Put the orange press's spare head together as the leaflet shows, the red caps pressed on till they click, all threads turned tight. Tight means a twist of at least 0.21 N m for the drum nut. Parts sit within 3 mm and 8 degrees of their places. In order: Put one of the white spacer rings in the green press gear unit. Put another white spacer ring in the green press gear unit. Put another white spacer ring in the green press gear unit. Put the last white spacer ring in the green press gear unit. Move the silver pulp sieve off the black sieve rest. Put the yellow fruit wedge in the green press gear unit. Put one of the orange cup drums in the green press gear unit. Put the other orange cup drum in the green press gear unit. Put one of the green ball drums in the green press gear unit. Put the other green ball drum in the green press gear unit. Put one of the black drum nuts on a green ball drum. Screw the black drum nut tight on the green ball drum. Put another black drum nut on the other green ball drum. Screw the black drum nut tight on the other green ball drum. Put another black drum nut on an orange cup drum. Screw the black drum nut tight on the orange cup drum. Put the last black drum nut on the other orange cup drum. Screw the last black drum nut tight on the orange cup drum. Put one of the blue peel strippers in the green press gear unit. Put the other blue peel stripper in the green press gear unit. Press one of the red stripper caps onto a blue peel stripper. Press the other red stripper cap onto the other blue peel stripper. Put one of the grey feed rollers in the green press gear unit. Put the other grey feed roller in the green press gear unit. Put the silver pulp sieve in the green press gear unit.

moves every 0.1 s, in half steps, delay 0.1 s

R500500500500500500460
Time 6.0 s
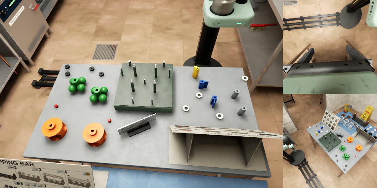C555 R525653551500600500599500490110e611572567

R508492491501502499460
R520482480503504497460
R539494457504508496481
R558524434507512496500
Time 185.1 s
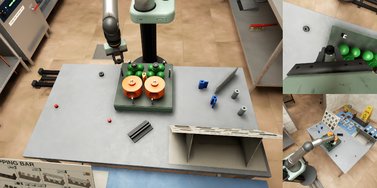C555 R457688437500600499592500539029e460596520

R536468432500424500500
R536480432499424501500
R536490432499424501500
R536494432499424501500
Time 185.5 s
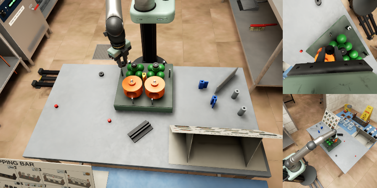C555 R464681423500600500561500579029e462604512

R536496432499424501500
R534498436500426500500
R525512452500446500500
R515524473499468501500
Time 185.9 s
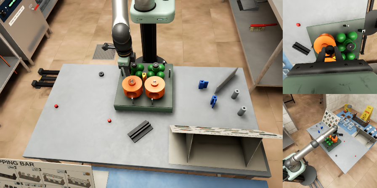C555 R473681407501600500503500600029e474626497

R505516489499486501500
R501506493
R501502496
R500502500500500500500
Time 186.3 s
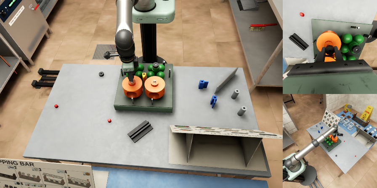C555 R474684405500600500493500600029e477630495

hold
R500500500
hold
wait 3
R500504497
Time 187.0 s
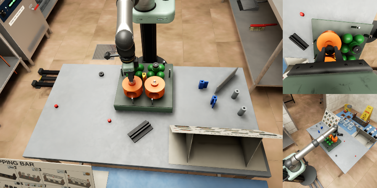C555 R474684405500600500493500600029e477630495

R500506494
R501506496
R501504499
R500508500
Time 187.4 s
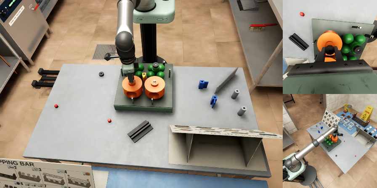C555 R474685404500600500493500600029e478633494

R499514499
R500516500
R500516500
hold
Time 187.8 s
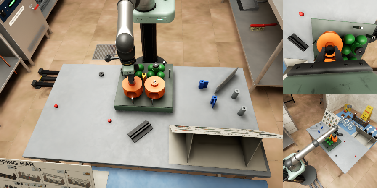C555 R474688404500600500493500600029e477633494

hold
R499502501
hold
hold
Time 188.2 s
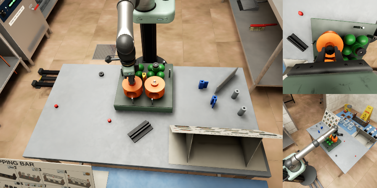C555 R474689404500600500493500600029e477633494

R499502501500548500500
R499502501500596500500
R499502501500610500500
R499502501500612500500
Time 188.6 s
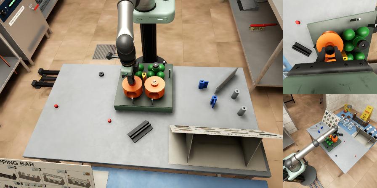C555 R474689404500600500538500592029e477632494

R499502501500612500500
R499502501500612500500
R499502501500612500500
R499502501500614500500
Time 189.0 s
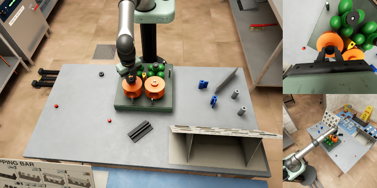C555 R474689404500600500595500533029e479632494

R499502501500614500500
R500502500500614500500
R500502500500612500500e497500503
R500502500500612500500
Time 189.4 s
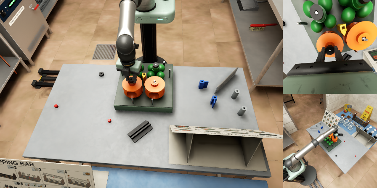C555 R474689404500600500586500450029e479632494

R500502500499612499500
R500502500499612499500
R500500500500612500500
R500500500500612500500
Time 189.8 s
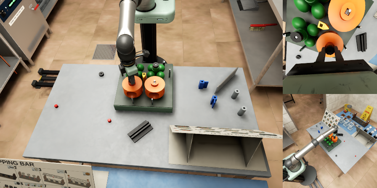C555 R474689404500600500519500402029e480632494

R500500500499612499500
R500500500500610500500
R500500500500610500500
R500500500499606499500
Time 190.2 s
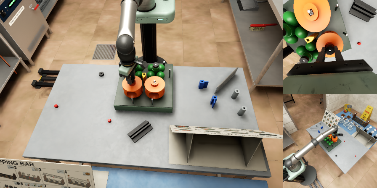C555 R474689404500600500438500421029e481632494

R500500500500580500500
R500500500500550500512
R500500500500524500500
hold
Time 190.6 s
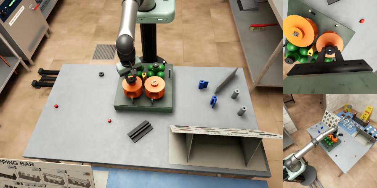C555 R474689404500600500407500463041e482631494

hold
R500500500500492500500
R500500500500450500500
R500500500500406500500
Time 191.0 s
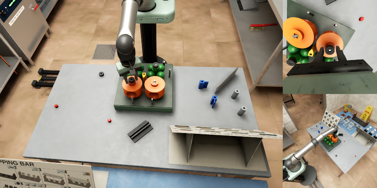C555 R474689404500600500410500457041e482631494

R500500500500386500500
R499500501500384500500
R500500500500384500500
R500498500500384500500
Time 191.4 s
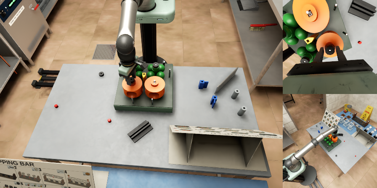C555 R474689404500600500463500407041e481631494

R500500500500384500500
R500500500500384500500
R500500500500384500500e489504503
R500500500500384500500
